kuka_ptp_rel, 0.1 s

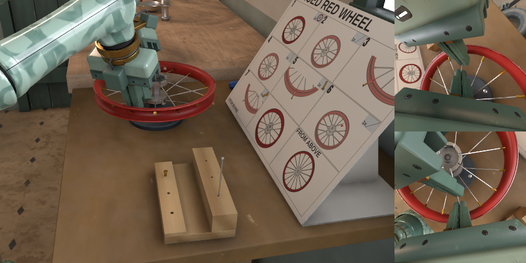R joints 92 -4 -69 69 -136 105 130, 541 131 76, 3 34 -94, 100 -7 0, 3. L joints 92 60 -78 119 -121 65 115, 544 168 80, 43 -47 -77, -81 18 -55, 0. Torso joints 224. Base. Camera 806 -490 406, -19 84 -50, 97 24 3

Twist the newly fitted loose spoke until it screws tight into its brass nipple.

R: PTP_REL {A1 0.00, A2 0.02, A3 0.00, A4 0.06, A5 -0.01, A6 0.01, A7 0.03}
R: GRIP(0.0)
L: PTP_REL {A1 -1.29, A2 1.01, A3 0.23, A4 1.56, A5 -2.71, A6 -2.61, A7 0.95}
L: GRIP(10.3)
